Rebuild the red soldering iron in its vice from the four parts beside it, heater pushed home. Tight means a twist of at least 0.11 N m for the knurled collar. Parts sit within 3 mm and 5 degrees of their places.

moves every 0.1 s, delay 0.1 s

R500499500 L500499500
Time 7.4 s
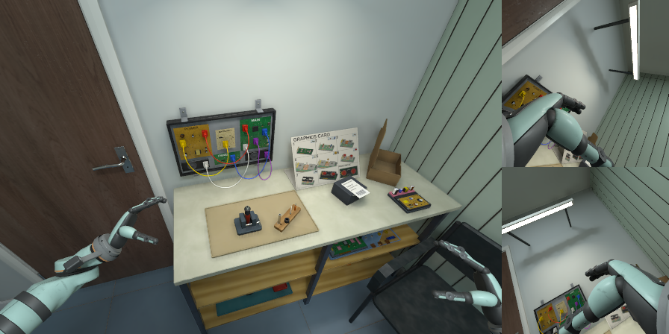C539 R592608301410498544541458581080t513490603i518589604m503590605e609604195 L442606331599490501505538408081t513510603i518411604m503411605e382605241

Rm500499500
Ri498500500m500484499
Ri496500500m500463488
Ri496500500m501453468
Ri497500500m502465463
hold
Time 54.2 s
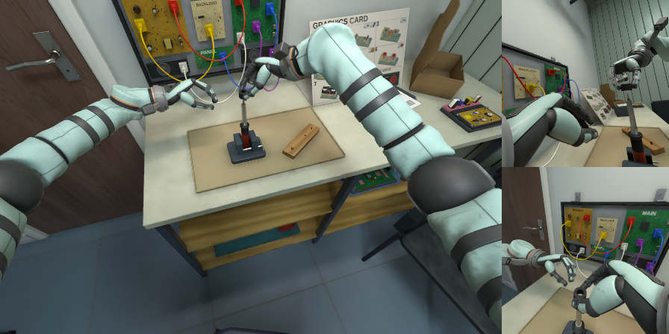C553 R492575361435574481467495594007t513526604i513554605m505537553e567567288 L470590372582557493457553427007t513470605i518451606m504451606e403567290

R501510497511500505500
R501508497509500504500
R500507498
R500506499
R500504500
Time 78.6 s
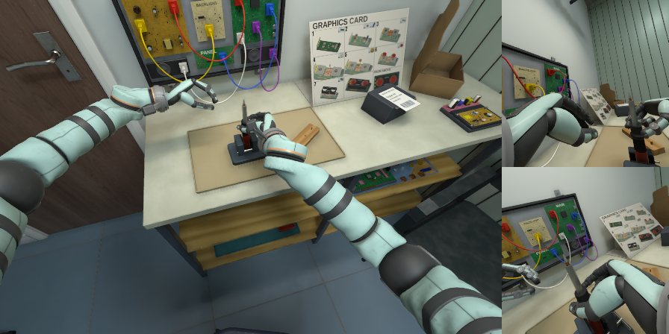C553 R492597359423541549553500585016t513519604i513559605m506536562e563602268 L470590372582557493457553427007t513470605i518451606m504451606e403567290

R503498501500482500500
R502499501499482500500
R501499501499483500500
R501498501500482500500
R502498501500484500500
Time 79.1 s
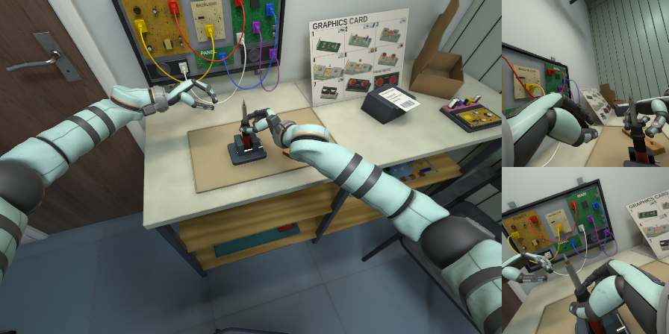C553 R492598359411541520522500598016t513519604i513559605m506536562e578589275 L470590372582557493457553427007t513470605i518451606m504451606e403567290

R504497501500491500500
hold
hold
hold
hold
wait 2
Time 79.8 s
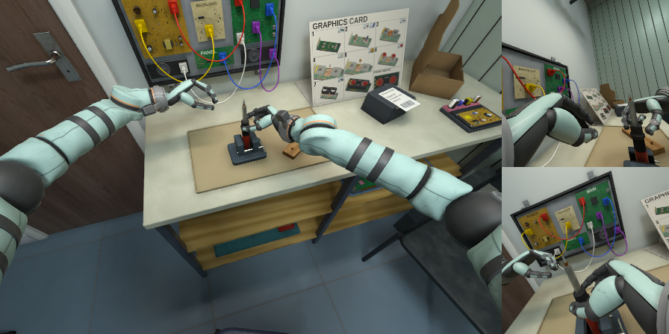C553 R493597360409541510511500599016t513519604i513559605m506536562e583578280 L470590372582557493457553427007t513470605i518451606m504451606e403567290

R499499498
hold
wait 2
Rt500504500i500495500
R501498499
Rt500504500i500495500
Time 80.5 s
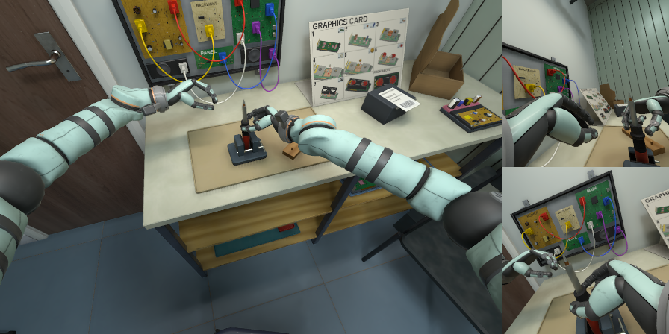C553 R492597360409541510511500599013t513521604i513557605m506536562e582578280 L470590372582557493457553427007t513470605i518451606m504451606e403567290

Rt500504500i500495500
Ri499500500
Rt500501500
Rt500509497i502488496m500500499
Rt501520493i504476491m500500497
Rt503528487i506470485
Rt503527488m500500497
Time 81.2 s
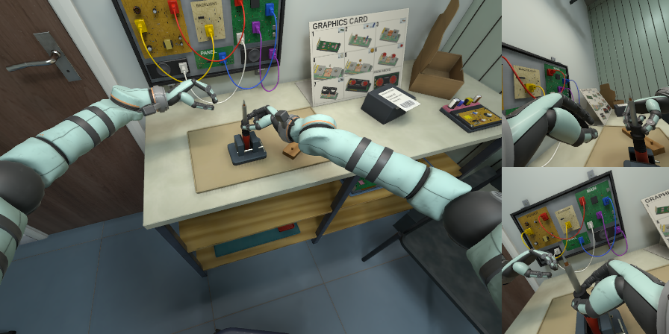C553 R492597360409541510511500599007t513525604i513554605m506537561e582578280 L470590372582557493457553427007t513470605i518451606m504451606e403567290

R501497496500504500500m500500497
R501498495500511500500i504473486
R502499495500517501500m500500497
R502499496501520501500
R502499496501520500500e473531484
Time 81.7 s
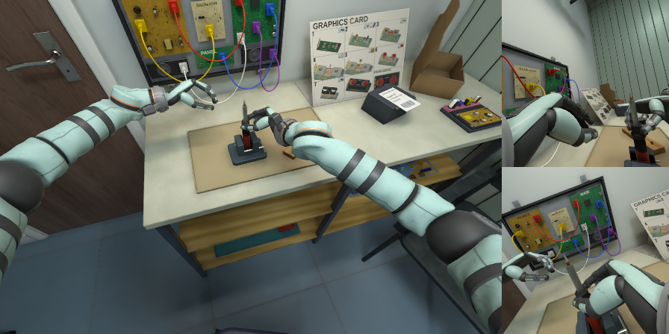C553 R492597359411541522525501597004t512528603i513552605m506537556e578589275 L470590372582557493457553427007t513470605i518451606m504451606e403567289

R503498496500520500500m500500498
R503499496500521500500
R504499497500521500500
R504499497500516500500i504478489m500501499
R505499497500508500500t503526488i504479490
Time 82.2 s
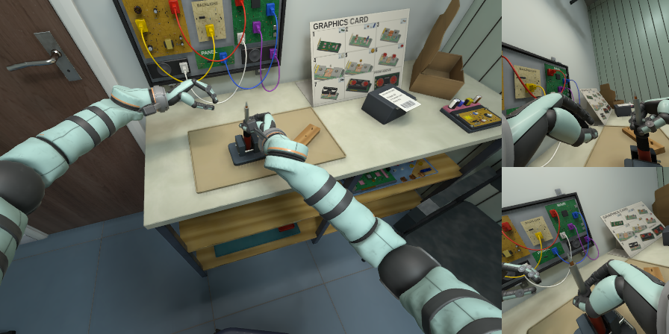C553 R492597359426541553558500581000t514529603i514545603m506537554e561603267 L470590372582557493457553427007t513470605i518451606m504451606e404567290

hold
hold
Rt501522489
Rt501523489
hold
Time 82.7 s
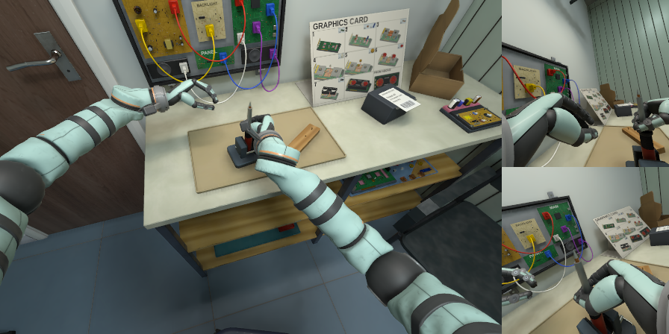C553 R492597359429541558563500577000t516533602i515540602m506538553e558604266 L470590372582557493457553427007t513470605i518451606m504451606e404567290

Rt500512495i501492496
R504499499t500500499i500499500
R504499500t500499500i500501500
Rt500500499
R504498499t500501499i500501499
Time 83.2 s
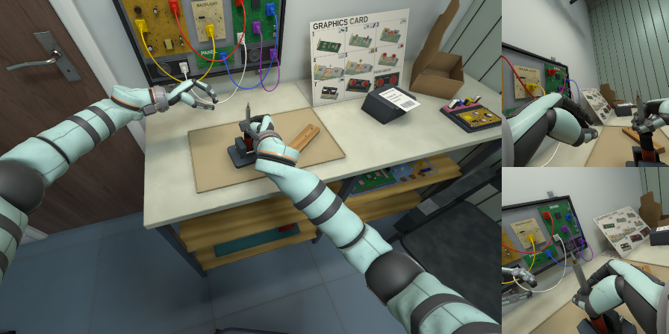C553 R492597360429541558563500577000t516529603i515542603m506538553e558604266 L470590372582557493457553427007t513470605i518451606m504451606e404567290

Rt500501499i500502500
Rt499496500i499511501m500499503
Rt497495501i498516503m500498504
R503498499t497495501m500499506
Rt496495501i499507502m499500503
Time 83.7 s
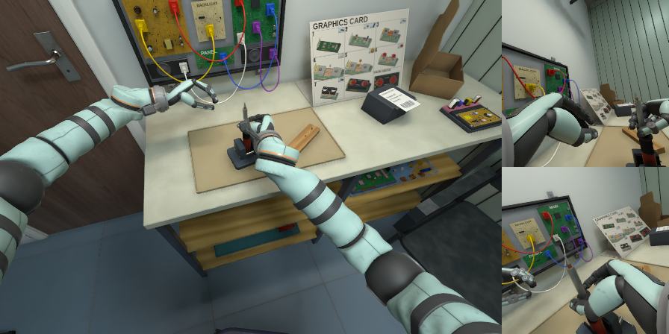C553 R492597360430541558564500577010t515521604i514552604m506537555e558604266 L470590372582557493457553427007t513470605i518451606m504451606e403567290

Rt497497500m499501505
hold
Rt500502500m500500502
Rt501502500m500500501
Rt501502500m500500501
R502498499
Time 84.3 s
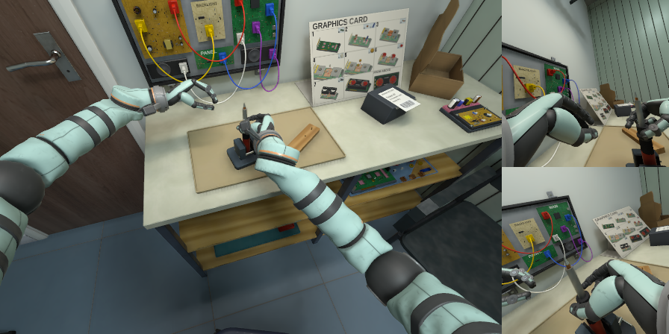C553 R492597360430541558564500577017t512518604i513560606m505536561e557604266 L470590372582557493457553427007t513470605i518451606m504451606e403567290

hold
hold
R501498497500494500500e513495505
R501498494500487500500t501501500
R502498493500484500500
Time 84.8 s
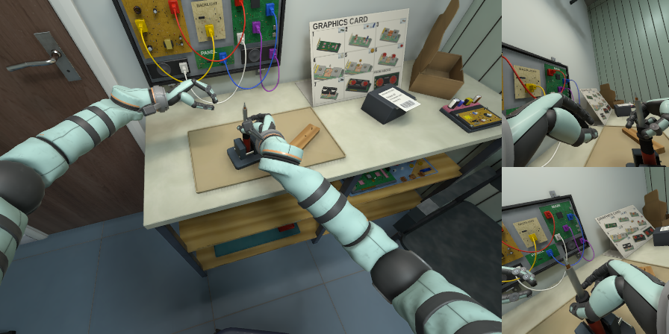C553 R492597359426541553559500581017t512519604i513560606m505536562e560603267 L470590372582557493457553427007t513470605i518451606m504451606e403567290

R503498494500484501500
R503498496500484501500
R504498498500484500500
R504498499500484500500e527473514
R503498500500485500500e524469516
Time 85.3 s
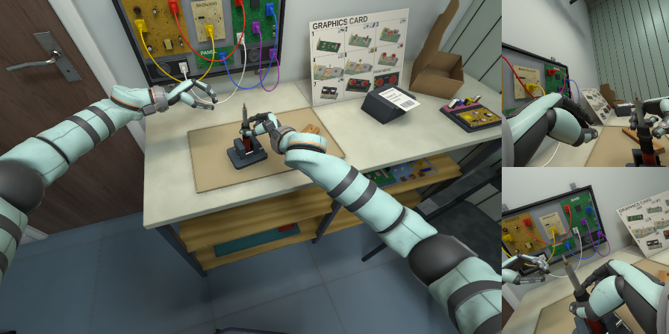C553 R493597357414541529532500595016t513519604i513560606m505536562e574596271 L470590372582557493457553427007t513470605i518451606m504451606e403567290

R501498500500485500500
R501498501500485500500
R503497501500491500500
hold
hold
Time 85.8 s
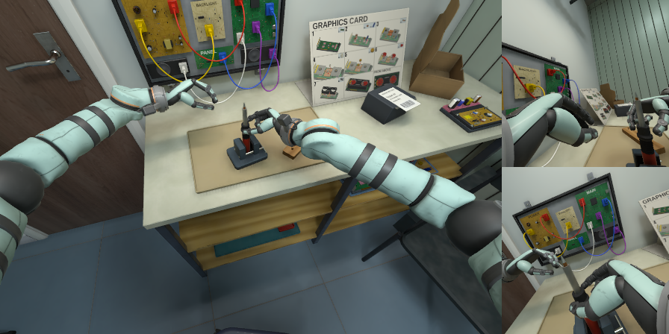C553 R493597357409541510511500599016t513519604i513560606m505536562e584581278 L470590372582557493457553427007t513470605i518451606m504451606e403567290

hold
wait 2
R500499499t500505500i500493500
hold
hold
Ri500497499
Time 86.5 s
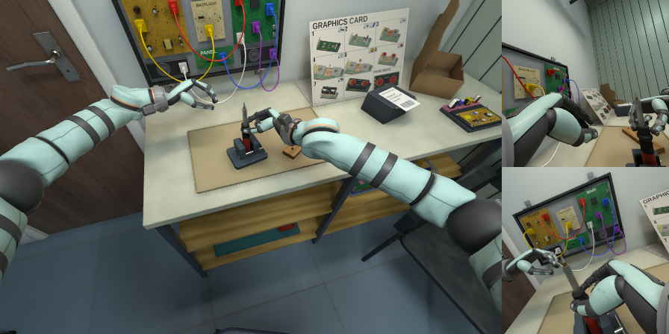C553 R493597357409541509510500599010t513523604i513555606m505537562e584580278 L470590372582557493457553427007t513470605i518451606m504451606e403567290

Rt500506498i501491497
Rt501514496i503483494m500500497
Rt502520493i504478491
Rt502522491i505475489
R499498496500504500500t502522491m500500497
R499499495500511500500t502521492i504477490
R499498495500517500500t502519493i504478491m500500497
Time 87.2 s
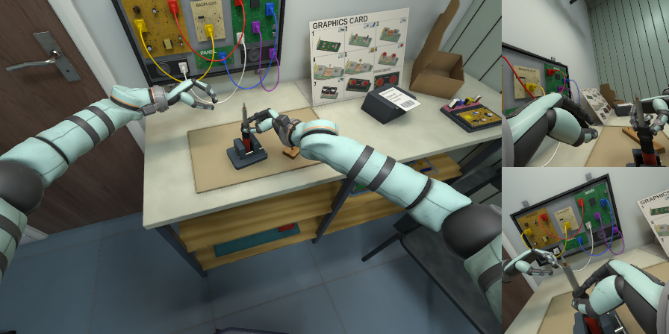C553 R493597357410541514515500599006t513526604i513553605m505537558e583582277 L470590372582557493457553427007t513470605i518451606m504451606e403567289

R499498495500520500500t502517494i504479492m500500497
R500498496501516501500t502514495i502481492
R500498498501508501500t502512496i499482493m500500498
Rt502511497i496483494m500500498
Rt503510497i501484494m500501498
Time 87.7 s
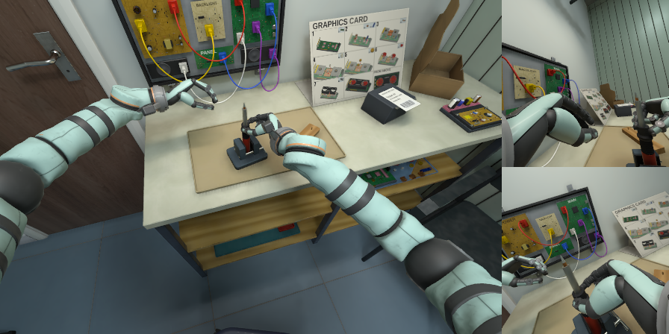C553 R493597356416541535539500592006t512526603i514553606m505537555e573598269 L470590372582557493457553427007t513470605i518451606m504451606e403567290

hold
R500499499500501500500t505519493i504477490
R500499498500503500500t505529486i506468482
R500499497500507500500t506533483i507465479
R499499497500512500500i508464478
R499499497500516500500e476512493
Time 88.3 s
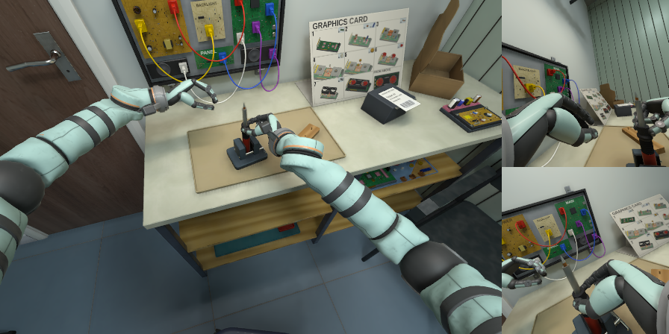C553 R493597356418541539543500590006t512527603i513553606m505538553e571600268 L470590372582557493457553427007t513470605i518451606m504451606e403567290

R499499497500518500500t507530485i507466480e476507496
R500499497500515500500t507528487i506467482e481504498
R500499498500508500500t507526488i506469484
Rt506524490i506472486
Rt505523491i505474488
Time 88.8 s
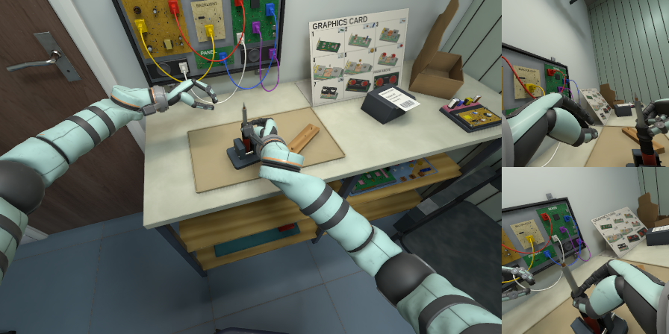C553 R493597356430541558564500577005t513527603i513552605m505538553e561604266 L470590372582557493457553427007t513470605i518451606m504451606e403567290

Rt505521492i505476489
R499498500500498500500t502511497i502487496 L499497499t500505500i500495500m500495500
R500497500500493500500t500501500i500499500 L498494499t500511500i500490500m500490500
R500497500500492500500t500499500i500501500 L496491499t500516500i500485500m500485500
R499497500i500501500 L495489498i500488500
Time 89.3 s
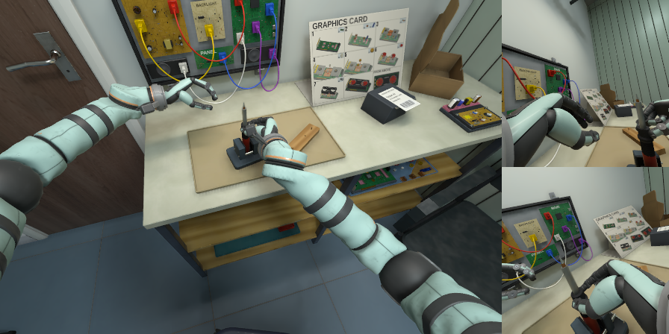C553 R493597356426541554559500581008t512525604i513553606m505538553e563604266 L469588372582557493457553427020t513477605i518444606m503444606e403567290

Rt501499499i500501499 L494487498
R500496499t501498500i500502500 L492485499
R504495496t501491500i500508499m500499504 L492484499
R510493491t500486501i500515499m500499503 L493483499
R516488486t500487501i500513500m500499506e516501496 L494484499
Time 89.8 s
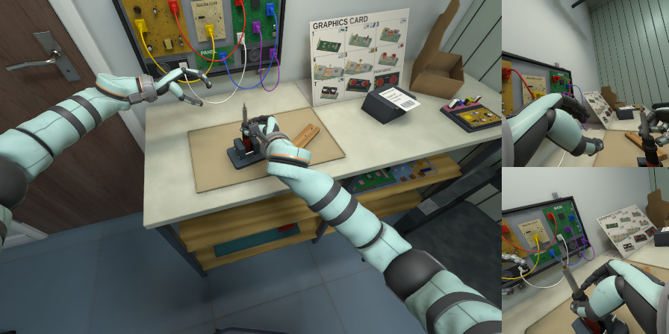C553 R494596355425541552558500582016t513519604i513560605m505537555e565603266 L465582372582557493457553427039t513487605i518435606m503435606e400563289

R521482483m500500505 L494486499
R523475481i500502500m500500505 L494487499
R523470481m500500503 L495489499
R520470482m500500502e516496499 L497492498
R517474485 L498493498
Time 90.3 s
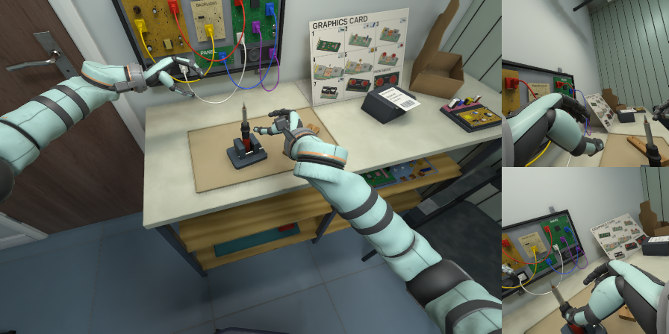C553 R505584346425541552558500582032t513509605i512570605m505536561e574604263 L461576373582557493457553427040t513487605i518435606m503435606e398559289

R512482490 L499495499
L500497499
R501497498
hold
hold
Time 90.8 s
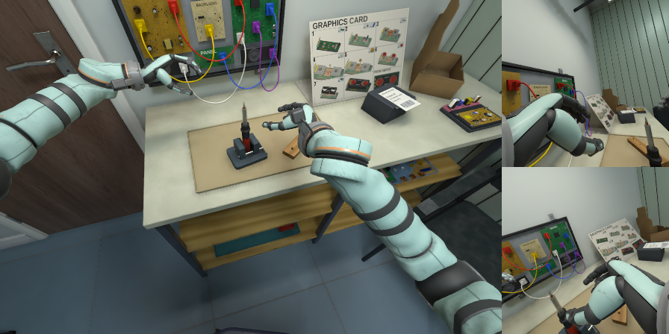C553 R509578343425541552558500582032t513508605i512570605m505536562e577603263 L460574373582557493457553427040t513487605i518435606m503435606e398558289

R501499499
hold
L501498498
hold
hold
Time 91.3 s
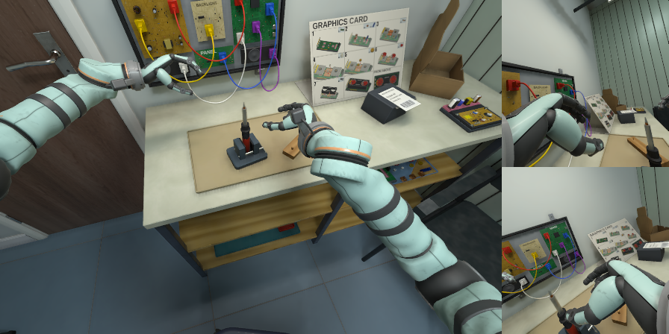C553 R509578343425541552558500582032t513508605i512570605m505536562e578603263 L460574373582557493457553427040t513487605i518435606m503435606e398558289

done
